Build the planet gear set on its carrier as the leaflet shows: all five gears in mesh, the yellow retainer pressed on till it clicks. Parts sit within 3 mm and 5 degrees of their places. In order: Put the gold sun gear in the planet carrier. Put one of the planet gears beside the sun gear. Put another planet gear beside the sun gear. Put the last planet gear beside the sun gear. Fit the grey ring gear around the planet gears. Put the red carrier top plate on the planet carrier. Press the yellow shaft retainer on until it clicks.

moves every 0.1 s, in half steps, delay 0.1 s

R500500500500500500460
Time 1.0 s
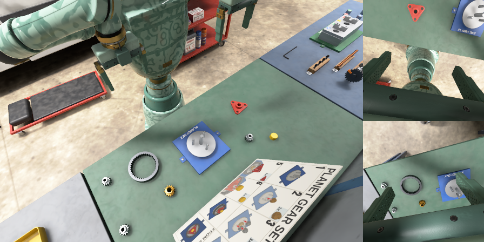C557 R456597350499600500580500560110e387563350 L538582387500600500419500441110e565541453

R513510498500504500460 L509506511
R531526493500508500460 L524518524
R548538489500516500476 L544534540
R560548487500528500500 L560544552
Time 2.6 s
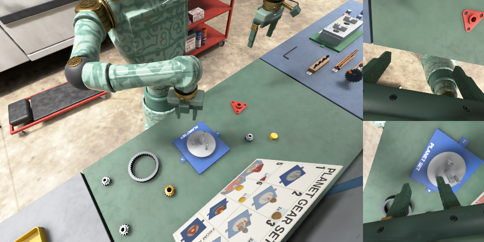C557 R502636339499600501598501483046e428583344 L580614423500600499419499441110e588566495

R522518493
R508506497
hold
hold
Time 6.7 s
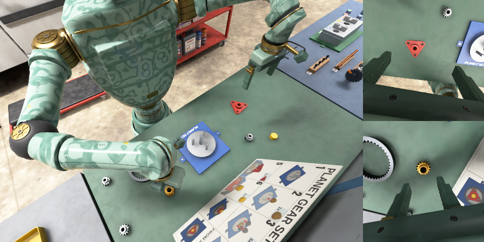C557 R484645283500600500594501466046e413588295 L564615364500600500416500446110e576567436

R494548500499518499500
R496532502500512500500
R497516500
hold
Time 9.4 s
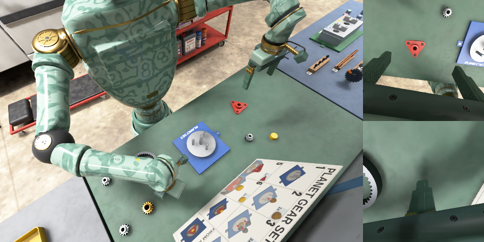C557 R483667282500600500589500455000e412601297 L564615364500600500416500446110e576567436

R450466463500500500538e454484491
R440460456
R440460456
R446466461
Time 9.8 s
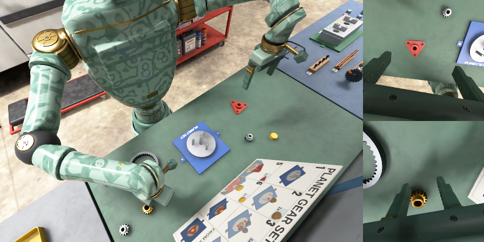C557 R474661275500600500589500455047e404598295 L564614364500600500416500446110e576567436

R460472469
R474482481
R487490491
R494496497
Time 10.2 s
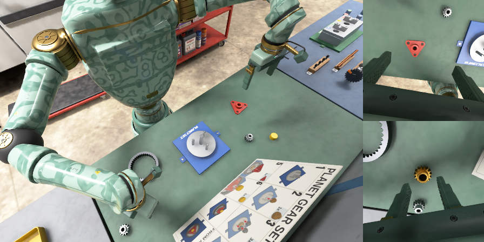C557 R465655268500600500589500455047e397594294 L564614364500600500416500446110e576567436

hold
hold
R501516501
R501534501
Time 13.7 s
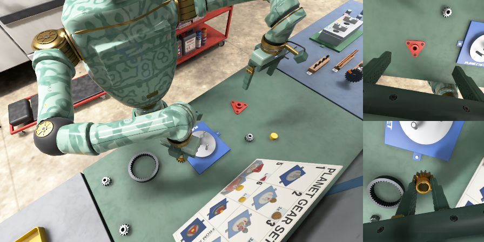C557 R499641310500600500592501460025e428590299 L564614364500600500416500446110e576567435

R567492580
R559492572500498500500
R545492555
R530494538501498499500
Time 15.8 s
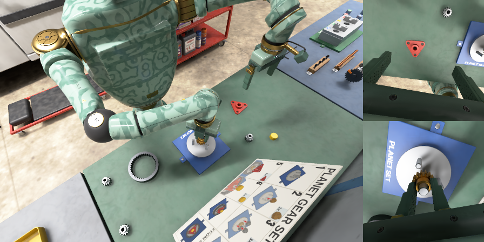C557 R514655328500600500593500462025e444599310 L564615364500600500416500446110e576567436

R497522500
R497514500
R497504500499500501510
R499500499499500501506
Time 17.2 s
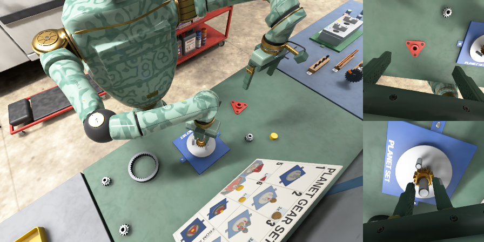C557 R514652327500600500592500461041e443595308 L564614364500600500416500446110e576567436

R435434476500518500500e442474460
R412462466500526500500e419496456
R401488461501528501500
R398502461501528501500
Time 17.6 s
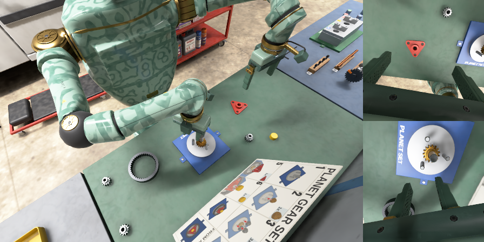C557 R499640321501600500585499448041e427592299 L564614364500600500416500446110e576567436

R396512462501530501500
R396516462501530501500
R395518461500530503500e395520488
R398520461500530503500
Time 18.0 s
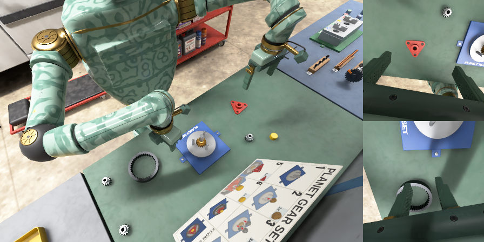C557 R480642314501600500574499433041e410594295 L564615364500600500416500446110e576567436

R398520461500530503500
R398520461500530500500
R398522464500530500500
R398522464501528501500
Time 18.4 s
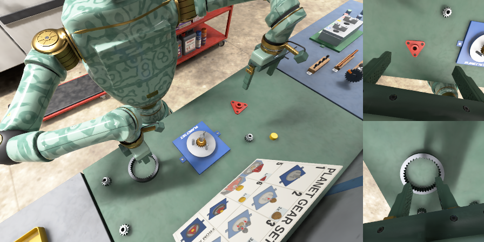C557 R459646306501600500558500418041e387597295 L564615364500600500416500446110e576567436

R399522462500528503500
R401520461499528501500
R406518463500524500500
R415516468500518500500
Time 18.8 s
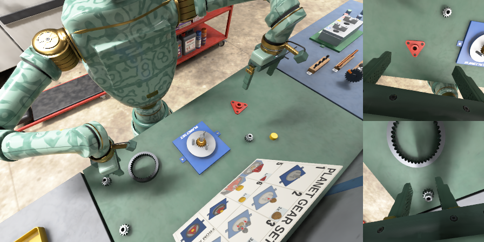C557 R437651297500600500539500408041e365596302 L564614364500600500416500446110e576567436

R435514476499512501500
R457508485
R478502491
R494500497
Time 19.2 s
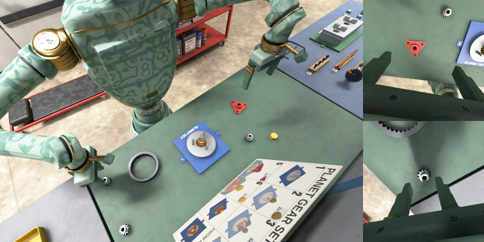C557 R423654292500600500530500405041e353594309 L564614364500600500416500446110e576567436

hold
hold
R499518501
R499536501
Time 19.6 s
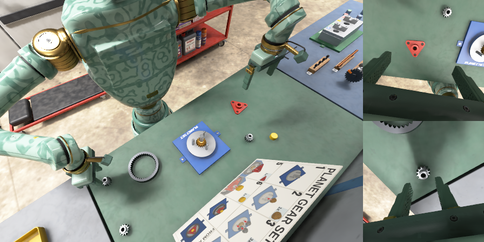C557 R422654291500600500530500405041e352593309 L564614364500600500416500446110e576567436

R499546501
R500548500
R500542500
R500530500
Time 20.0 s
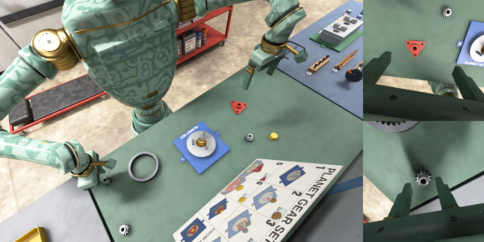C557 R422664291500600500531500405041e353597309 L564614364500600500416500446110e576567436

R499514501
hold
hold
R500498500500500500490
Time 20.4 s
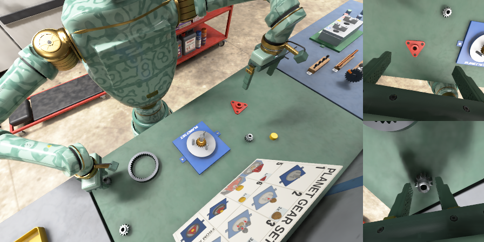C557 R422667291500600500531500405041e353598309 L564614364500600500416500446110e576567436

R500500500
hold
R500500500
R500500500500500500469
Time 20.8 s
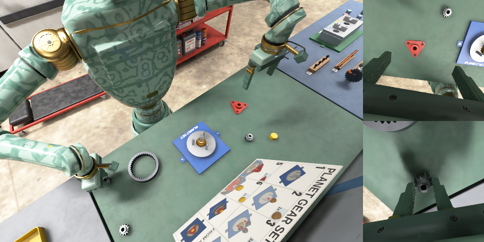C557 R422667291500600500530500405031e353598309 L564614364500600500416500446110e576567436

hold
hold
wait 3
R500472500
R503440503
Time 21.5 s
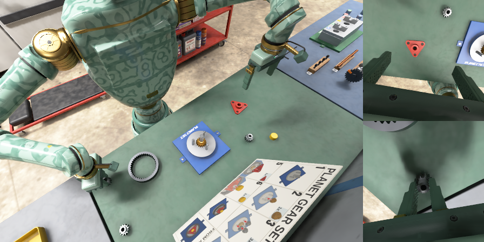C557 R422667291500600500530500405020e353598309 L564614364500600500416500446110e576567436

R515416508
R532408516
R561424526
R587446536
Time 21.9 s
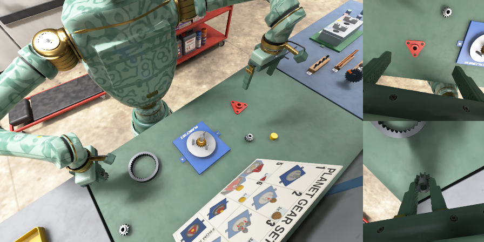C557 R425652293500600499530499405020e354594307 L564614364500600500416500446110e576567436

R600470542
R604484543
R604492543
R604492543501500499500
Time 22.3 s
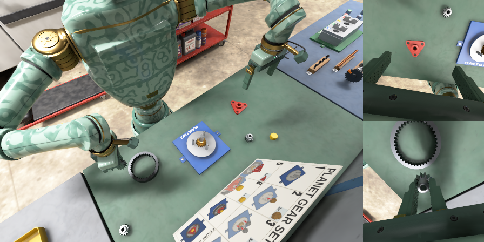C557 R445644301499600500530500405020e374596298 L564615364500600500416500446110e576567436

R603494545
R604494543
R603494545e612512502
R604494543
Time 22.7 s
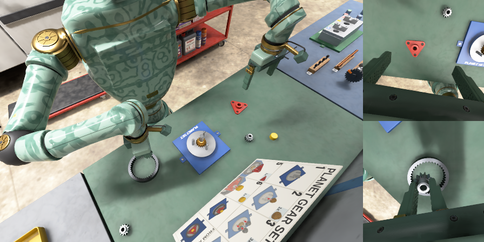C557 R468643310499600500530501405020e398597295 L564614364500600500416500446110e576567435

R604494543
R602494542
R598494541e596482528
R588494537
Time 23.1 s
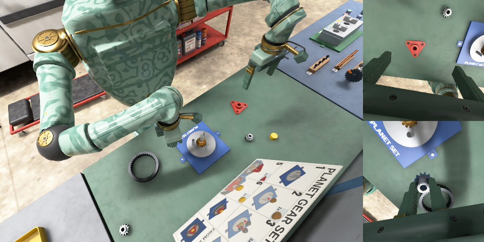C557 R492642321499600500530501405020e427596300 L564614364500600500416500446110e576567435

R568496529
R545498519
R523498507
hold
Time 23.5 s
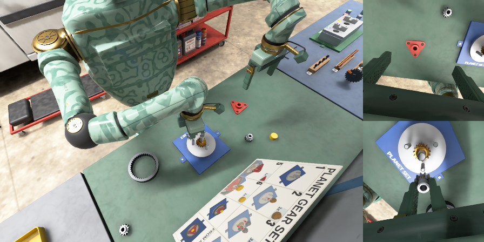C557 R506642327500600500530500405020e437595305 L564615364500600500416500446110e576567435

R500498500
hold
R499502501
R499518501
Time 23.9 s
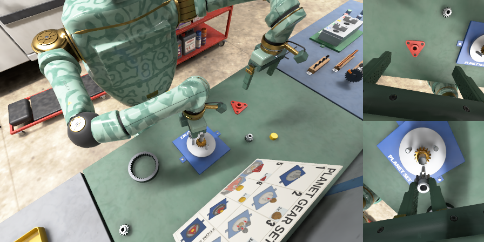C557 R506642327500600500530500405020e437595305 L564614364500600500416500446110e576567436

R499534501
R497536500
R499530499
R500526500
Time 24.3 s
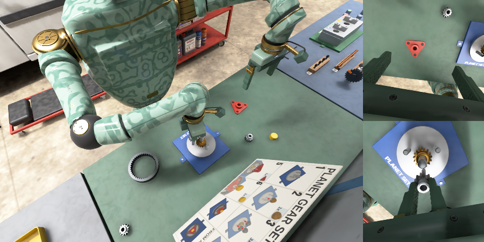C557 R506649327500600500530500405020e437599305 L564615364500600500416500446110e576567436

R499524501
R499524501
R499524501e499504501
R499524501
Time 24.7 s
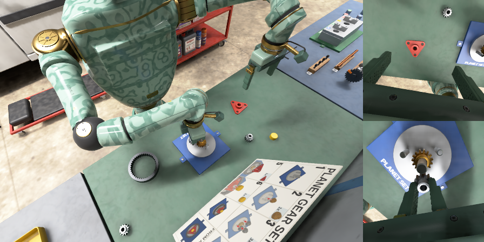C557 R506654327500600500530500405020e436602306 L564615364500600500416500446110e576567436

R497522500
R497524500
R497522500
R497514500
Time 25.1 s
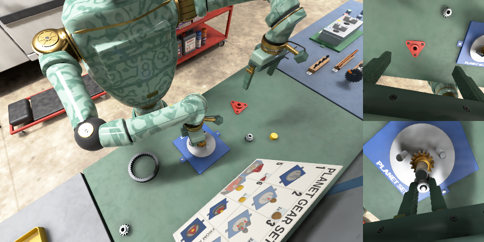C557 R506659327500600500530500405020e436603306 L564615364500600500416500446110e576567436

R497504500500500500510
R497500500500500500507
hold
hold
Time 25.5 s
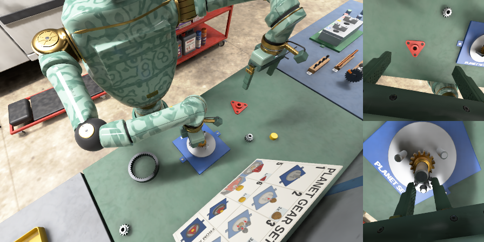C557 R506660327500600500530500405027e436604306 L564615364500600500416500446110e576567436

hold
R500498500
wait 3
R499470501
R497442497500502500514
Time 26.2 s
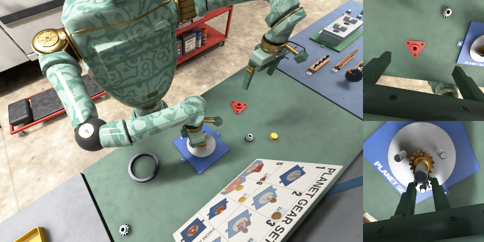C557 R506660326500600500530500405027e436604306 L564614364500600500416500446110e576567436

R483426480500510500500
R464426459500518500500
R445450436500526500500
R434482418501534501500
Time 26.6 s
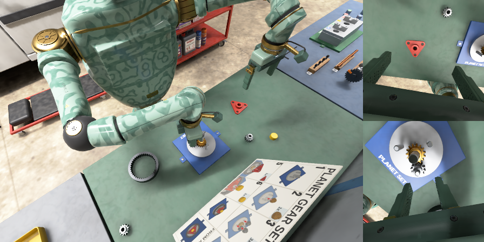C557 R502646322501600500524500403041e432596302 L564615364500600500416500446110e576567436

R428502413501538501500e424508474
R428510413500538500500e421514480
R428514413499538501500e424512485
R428514413499540501500
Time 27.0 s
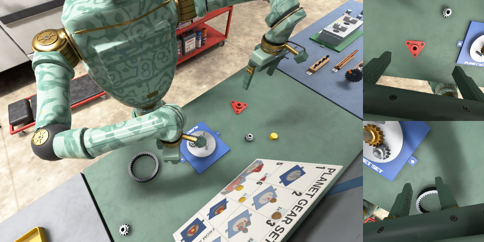C557 R488645304501600500497500400041e416596296 L564615364500600500416500446110e576567436

R428516413500540500500
R431516413500538500500
R430516414500538500500
R428514413499538501500
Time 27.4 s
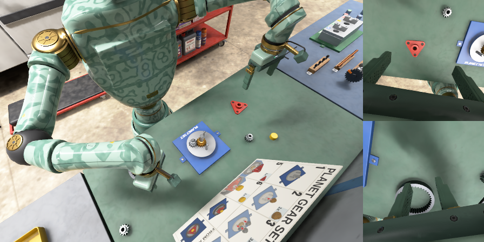C557 R471649283500600500465501406041e398598295 L564614364500600500416500446110e576567436

R428512413499538501500
R430514414500538500500
R432514417500534500500
R439512425499526501500
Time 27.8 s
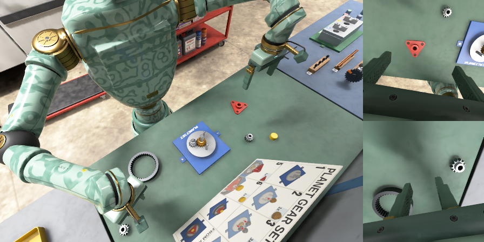C557 R456652264500600501440501420041e390598295 L564614364500600500416500446110e576567436

R455508443497516500500
R470504462
R483502480500502500500
hold
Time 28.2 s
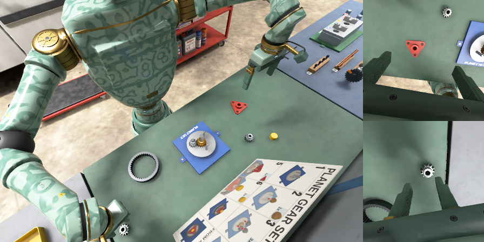C557 R447654253500600500433500426041e388597295 L564614364500600500416500446110e576567436

hold
hold
R500516500
R499536499e504526504
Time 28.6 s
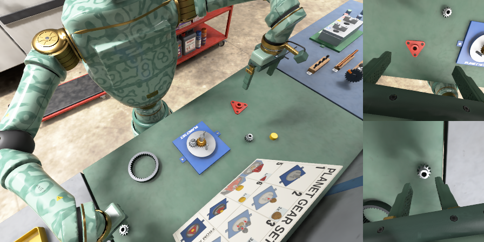C557 R447654252500600501432501426041e389597295 L564614364500600500416500446110e576567436

R499548499
R501550499
R500540500
R500530500
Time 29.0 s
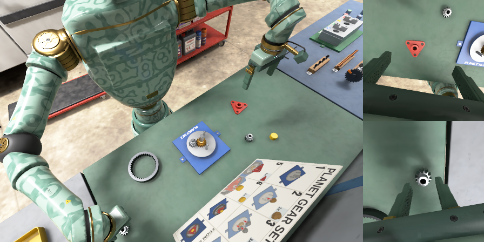C557 R447665252500600501432501426041e390604296 L564614364500600500416500446110e576567436

R500514500
hold
hold
R499500501500500500490
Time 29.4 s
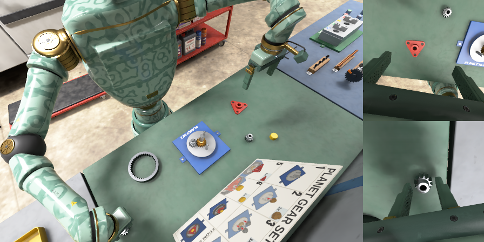C557 R447667252500600501432500426041e391605297 L564614364500600500416500446110e576567436

hold
hold
hold
R500500500497500500469
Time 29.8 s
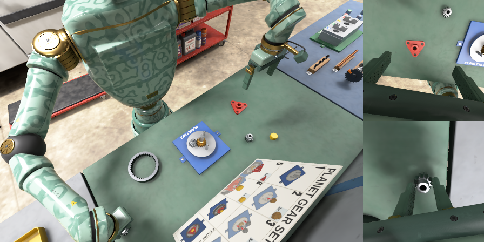C557 R447668252500600501432500426031e391605297 L564614364500600500416500446110e576567436

hold
R499500501500500500500
hold
hold
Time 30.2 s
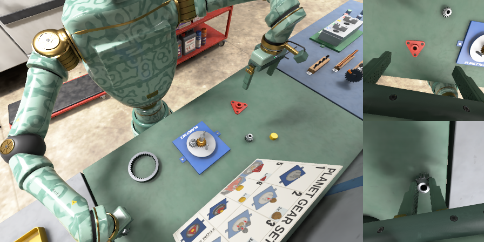C557 R447667252500600500432500426020e390605297 L564614364500600500416500446110e576567436

hold
R500472500
R502442504
R510416512
R524408524
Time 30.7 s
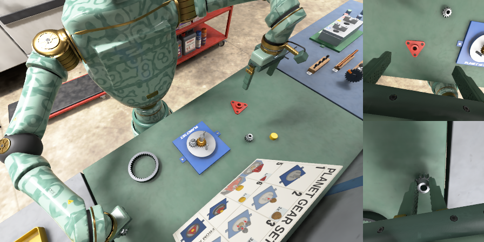C557 R447662252500600500432500426020e389602296 L564615364500600500416500446110e576567436

R546422545500502500500
R565444562
R575468572501502501500
R580482576
